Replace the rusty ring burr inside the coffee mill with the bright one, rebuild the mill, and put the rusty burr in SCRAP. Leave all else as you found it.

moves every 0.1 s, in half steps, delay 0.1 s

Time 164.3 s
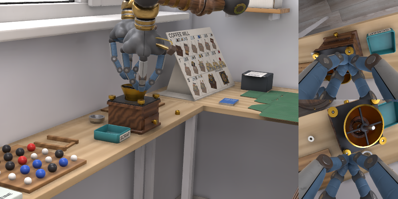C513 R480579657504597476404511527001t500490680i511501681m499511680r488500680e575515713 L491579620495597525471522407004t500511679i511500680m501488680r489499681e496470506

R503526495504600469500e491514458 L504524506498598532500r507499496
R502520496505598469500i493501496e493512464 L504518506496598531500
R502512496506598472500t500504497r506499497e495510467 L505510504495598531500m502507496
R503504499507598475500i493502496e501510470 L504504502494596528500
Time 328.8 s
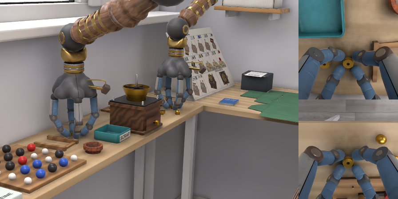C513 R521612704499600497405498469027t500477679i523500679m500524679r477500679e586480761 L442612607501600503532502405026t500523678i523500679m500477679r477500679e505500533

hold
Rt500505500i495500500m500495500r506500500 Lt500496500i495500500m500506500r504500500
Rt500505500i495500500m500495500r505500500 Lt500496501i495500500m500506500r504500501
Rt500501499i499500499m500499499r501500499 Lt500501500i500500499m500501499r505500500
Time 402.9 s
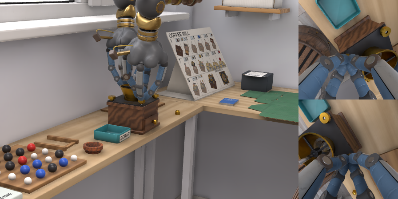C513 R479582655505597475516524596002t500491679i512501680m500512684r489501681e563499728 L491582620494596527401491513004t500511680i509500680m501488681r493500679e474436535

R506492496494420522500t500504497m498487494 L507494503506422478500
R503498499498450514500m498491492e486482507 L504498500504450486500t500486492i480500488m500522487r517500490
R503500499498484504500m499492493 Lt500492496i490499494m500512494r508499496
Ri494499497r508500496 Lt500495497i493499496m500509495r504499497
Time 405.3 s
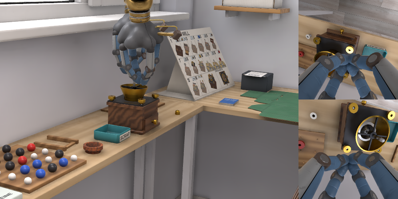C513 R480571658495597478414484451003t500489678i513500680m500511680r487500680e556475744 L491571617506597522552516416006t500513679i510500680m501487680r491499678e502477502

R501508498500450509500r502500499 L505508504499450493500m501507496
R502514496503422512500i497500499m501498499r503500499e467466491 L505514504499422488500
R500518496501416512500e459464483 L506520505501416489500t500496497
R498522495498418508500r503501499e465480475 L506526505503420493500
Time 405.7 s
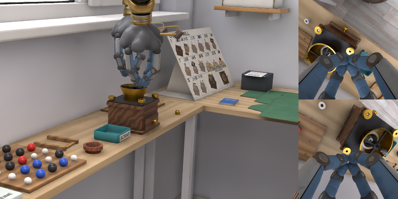C513 R479575657499597477449480416004t500488679i513500680m500511680r487500680e550470742 L491574618502597523586510450007t500513679i510500680m501487680r491499678e513490501

R498526495497420507500t500498498i498501497m500497497r502501497e471496471 L506526507503420493500
R499526493496420509500t500500498i496501496m501496496r504501496e476504471 L507526508505420494500t500496498
R500522496495420511500e479506473 L507522508506420492500t500499500i498500499m501503499r499499501
R501516498493418515500t500503498i494501496m501493496r506501496e482506476 L506516505506418487500
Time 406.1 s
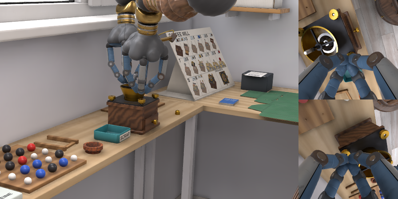C513 R479581656507597476509475403004t500487677i513500678m501511678r488500678e545470736 L492580620493596526599504510007t500513679i510501680m501487680r491499678e531507503

R501510498492414518500t500501500i497501498m500496498r503501498e488502483 L503510503508416484500i498500499
R503504499493414521500e491496491 L504506502508414482500t500498499
R502500501492414523500i497501499 L504502502507414479500r500499500
R502498501492412523500 L502498501508414477500m501504498
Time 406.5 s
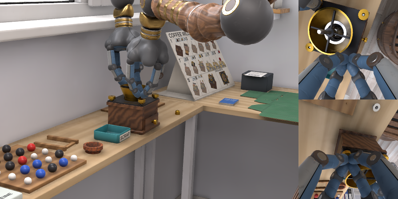C513 R479582655509596475570476432004t500487677i513500678m501511678r488500678e544469735 L492582620490596526571488569008t500514680i511501680m502486681r490499679e550520511

R502502501493420521500e494496495 L502502501507422479500t500500498i496500497m501504496r501499498
R503514499497454512500 L502514501503454488500t500499497i495499496m501505495r502499497
R503524499501496503500 L502524501498494499500m501505496
R503516499504542491500 L503518499494540513500i496499497
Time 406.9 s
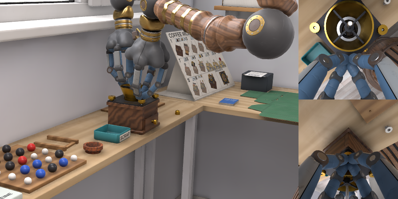C513 R479584656509597476589482457004t500488677i510500676m499511678r487500678e543469734 L492584620490596526545481587007t500515678i511502679m503489677r491500677e559525517

R503512497507576481500t500501500i499500500e503516493 L504512502493576521500
R502512496506588477500m501496498e514532493 L501512503492590523500t500498499m500502500
R502510496506590477500t500505498i495501498m501491495r509501495e540572490 L501510503492594523500i496498498
R506510496506592477500t500509495i488501493m501484491r516500491e558604480 L501510503491594524500m499501500
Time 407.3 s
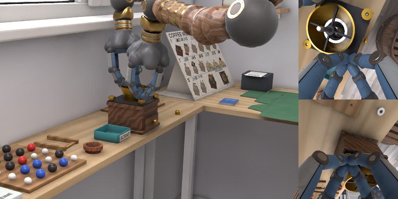C513 R478584655509597476548475416003t500488677i510499676m500511678r488500678e547477733 L492584620490596526588496548006t500515678i511503679m503490677r492501676e543515508

R507510499506592477500t500511494i485501491m501481489r519500489e548586478 L501510503491592524500i496498498
R506510496508592477500i485500492 L499508502491592524500i496498498m499500500
R506510496509594476500t500506497i490500495m500488493r512500494 L499508502491594524500i496499498r499497501
R507508494507596475500i489500495m500487493r513500494 L499508502491596524500e402418498
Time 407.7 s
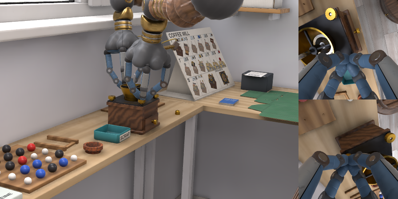C513 R478585656508597476477479405001t500489677i510500677m500510678r489500678e555489730 L492585620490596525597515480007t500515678i511503679m503489677r493501675e523500502

R509508495507596475500t500507497i488500494m500486492r514500493 L497506501491596524500t500495498i492499496m499505498r502497500e400412507
R509508495507596475500t500505498i491501496m500489495r510500495 L497506501491596524500t500494498m499507497
R509510495507596475500t500507497i489501495m500487493r512500494e510526483 L497506503491596524500i491498496r502498501
R507510494507596475500t500505498i492501497m500490496r509500496e508524482 L497506503492596527500t500494498m498508497
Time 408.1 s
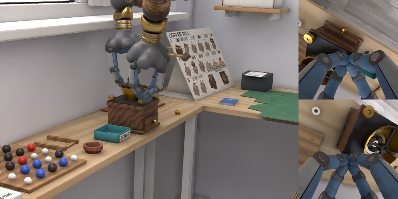C513 R478584656508597476412495453002t500488678i510499678m500510679r489500679e558494728 L493585620490596525547527416007t500515678i510502679m502488678r494501675e503481505

R508510493507594475500t500505498i493501497m500491495e512526479 L497506503492596527500m499508497r502498500
R508510493505594474500e514528475 L494506504490596526500t500493498r503498500
R508510493505596474500t500505497i491500495m500489494r510500495e514530475 L494506504490596526500t500493497m498510495r503499499
R508512493507596475500t500506496i490500494m500487493r512500494e514530475 L493506506491598524500i490498495m498511495r504499498
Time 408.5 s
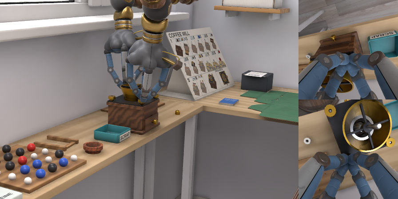C513 R478584656508597476402512514003t500488678i510500679m500511680r489500679e561499725 L493585619490596525484524404007t500514679i510502679m502487679r494500676e487461515

R506512492507596475500t500507496i489500493m500486492r513500493e514530474 L492508507491598524500t500493496r505500498
R506510492507596475500t500508496i488500493m500485492r514500492e515528472 L492508507492596527500t500492496i489499495m499513494r507500497e449420595
R506510492507594475500t500509495i487500492m500485491r516500491e513528471 L493506510492596527500t500491496i488499494m499514493r508500496
R507510490505592476500i486500492m500484490r517500490e513528471 L493506510492594527500t500490495i486499493m499516491r510500495
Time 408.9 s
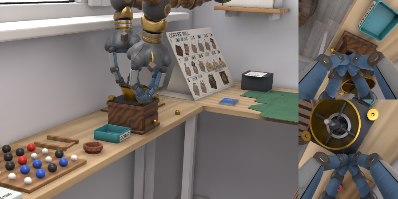C513 R478584656509597477447524581002t500489678i510499678m499510679r488500680e564505720 L493585619491596525416506446006t500513679i510501679m501488680r493500677e476442534

R507510490505592476500t500507496i489501494m501487493r514500492e515526472 L493508510493592525500t500490495i485499492m499517490r511500494e483464565
R507510490506592477500t500501499i497501499m500495497r506500497e513524471 L494506513493592525500t500489494i484499491m499518489r512500493e495492531
R507508490506592477500e512524470 L494504513493594525500t500488493i483499490m499519488r513500492e499502513
R506502492505574480500i498501499e509518476 L496498514495576520500i481500489m498520488r514500491e500504500
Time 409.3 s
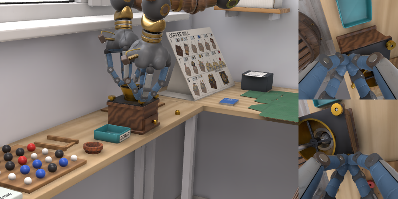C513 R478584656509597476514523596005t500488678i510500678m500512680r489500679e568510715 L492584619491596525401488511006t500513679i510500679m502488680r494500677e473436542

R505490494502538490500e501508489 L499484513499538511500t500487492i480500488m498521487r515500490e503504484
R505482494499492502500 L501478512503494499500e509516458
R505484498493444515500 L502482510508446488500t500487493r514501491e519544430
R504492500491416520500 L505492504509416480500e532572418
